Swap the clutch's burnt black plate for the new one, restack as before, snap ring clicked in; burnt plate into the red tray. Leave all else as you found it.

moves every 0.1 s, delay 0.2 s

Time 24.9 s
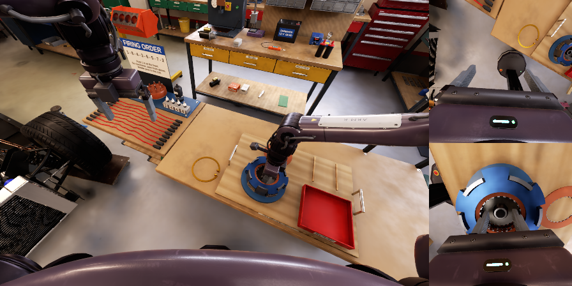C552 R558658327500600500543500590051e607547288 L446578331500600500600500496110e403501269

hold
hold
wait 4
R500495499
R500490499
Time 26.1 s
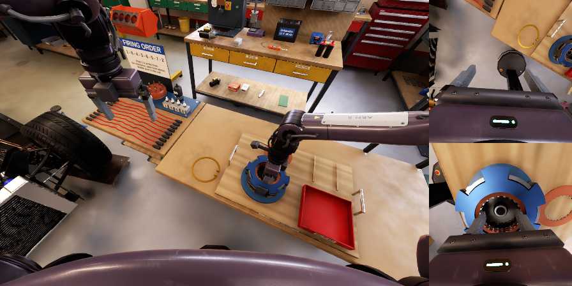C552 R558653326500600499543501590066e607545287 L446578331500600500600500496110e402501268

R514480501
R524486503
R536492505
R545496505e518507481
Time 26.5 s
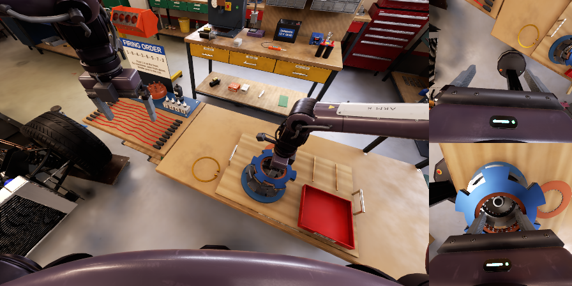C552 R563644327500600500543501590066e611540283 L446578331500600500600500496110e403501269

R550498505e518509480
R552499505e514504482
R552499506e511504485
R552499507e509508488
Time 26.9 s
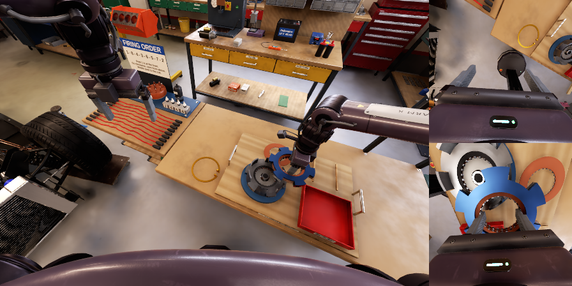C552 R586645330499600499543501590066e620542272 L446578331500600500600500496110e402501269

R551501507e507510491
R551503506e503506496
R550506506e501507500
R549508507e499510504
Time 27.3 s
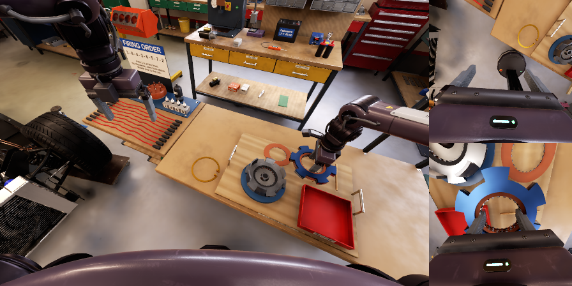C552 R610648333499600499543501590066e623546267 L446578331500600500600500496110e402501269

R544511505e496512509
R536513504e493514512
R525517503e493516514
R515522501e491515514
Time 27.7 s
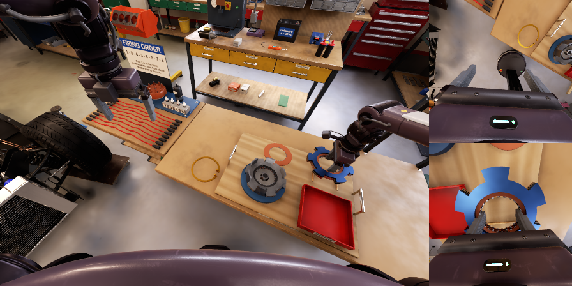C552 R628653336499600499543501590066e623550268 L445577331500600500600500496110e401501269

R505523499
R500522499
R498515498
R498507498
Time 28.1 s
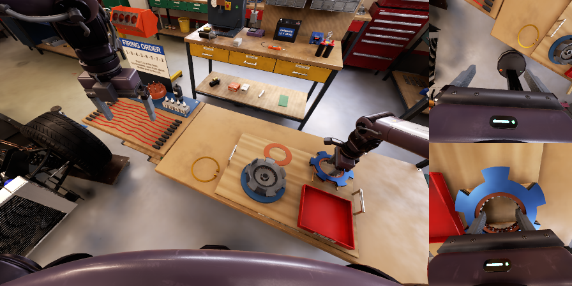C552 R635665336499600499543501590066e620556272 L445577331500600500600500496110e401501268

R498502499
R498500498
hold
hold
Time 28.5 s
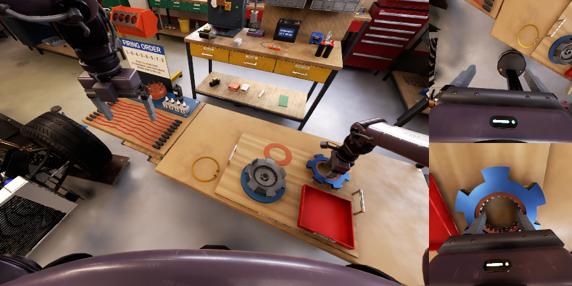C552 R635670337499600500543500590066e619560275 L445577331500600500600500496110e402501269

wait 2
R498500498500500500490
R498500498500500500490
R498500498500499500490
hold
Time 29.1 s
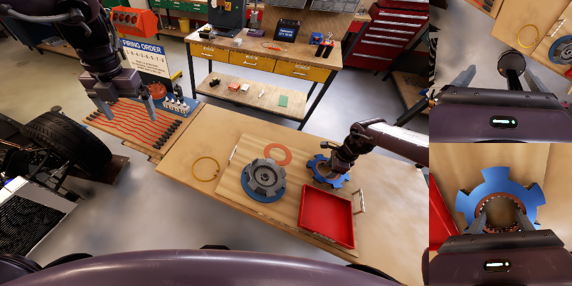C552 R635670337499600500543500590066e618560275 L446577331500600500600500496110e402501269

hold
hold
R499497498
R500491498
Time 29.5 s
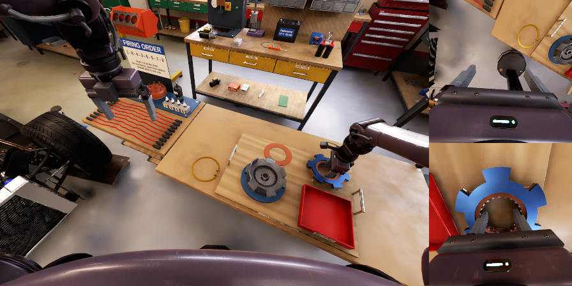C552 R635670337499600500542500591056e618560275 L446577331500600500600500496110e402501269

R499484499
R494477501
R487475505
R473482512
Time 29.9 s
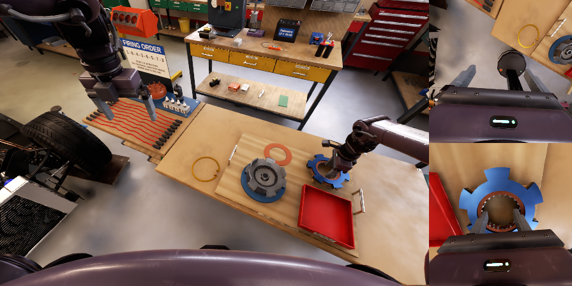C552 R635666337499600500542500591056e619559274 L446577331500600500600500496110e402501269

R460491520
R453497524
R452500524
R452501524e473503528
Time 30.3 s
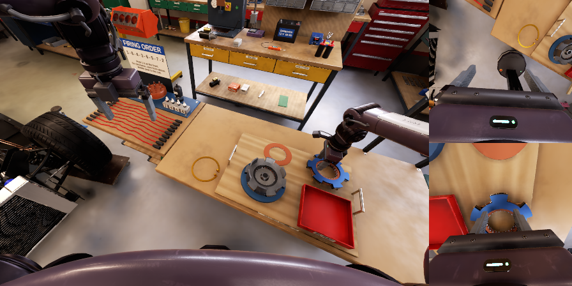C552 R622660345499600500542500591056e618556277 L446577331500600500600500496110e402501270

R453502523
R454503522
R455505521
R463507518
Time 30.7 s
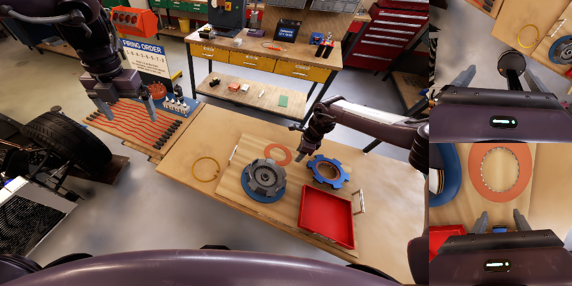C552 R599662357499600500542501591056e605559290 L446578331500600500600500496110e402501269

R472509514
R483509508
R492508502
R499504499
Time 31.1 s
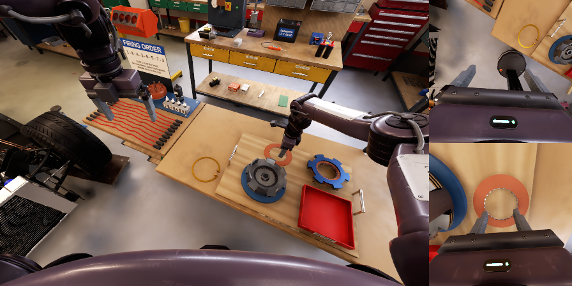C552 R587665364500600499542501591056e595562296 L446578331500600500600500496110e403501269

hold
hold
hold
R500502498500501500500
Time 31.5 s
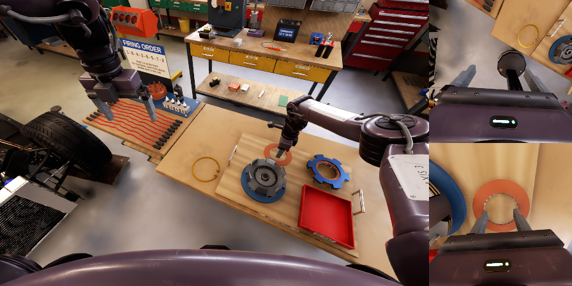C552 R586667364499600500542500591056e592564297 L446578331500600500600500496110e402501269

R501505498
R501508498
R501509499
R500508498
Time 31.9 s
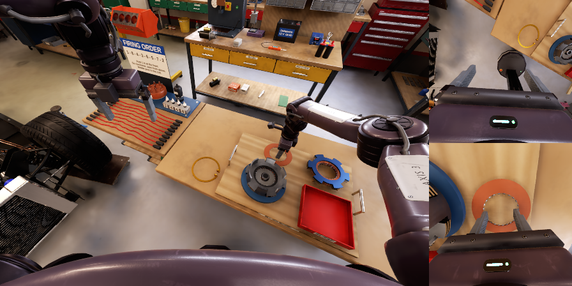C552 R586669364499600500543501590056e592565297 L446578331500600500600500496110e402501269

R500504498
R501501500
R502500501
R502499503
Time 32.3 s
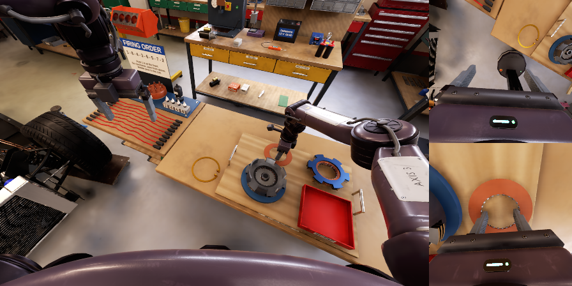C552 R586672365499600500543501590056e589567298 L446578331500600500600500496110e402501269

R503499505
R503499504
R502499502
R501499500
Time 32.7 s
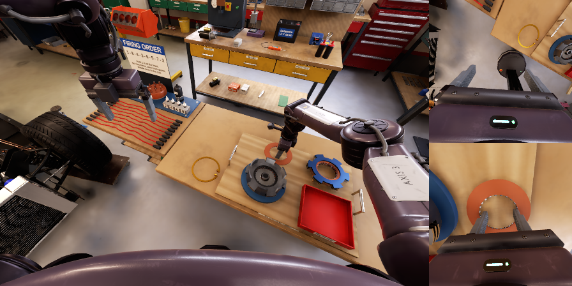C552 R587672367499600500543501590056e586569299 L446578331500600500600500496110e402501269

hold
hold
R500492497
R499484495
